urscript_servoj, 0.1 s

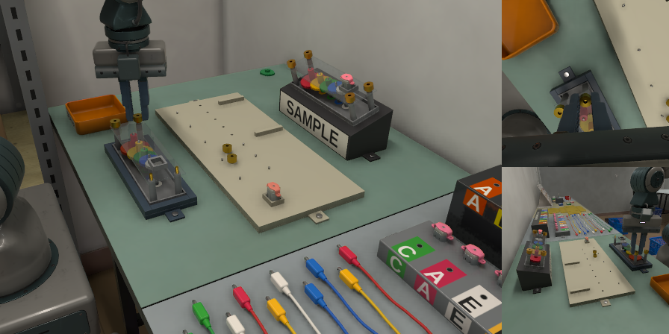R joints 18 -14 31 133 9 60 120, 324 88 893, 0 0 -100, 92 -38 0, 15. Torso joints 333. Camera 112 -695 1275, 41 74 -53, 88 -48 1
servoj([0.3107, -0.2516, 0.5380, 2.3180, 0.1508, 1.0442, 2.0985])
rq_move(221)
set_torso([0.333])

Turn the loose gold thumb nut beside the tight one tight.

servoj([0.3187, -0.2539, 0.5417, 2.3193, 0.1529, 1.0444, 2.1429])
rq_move(235)
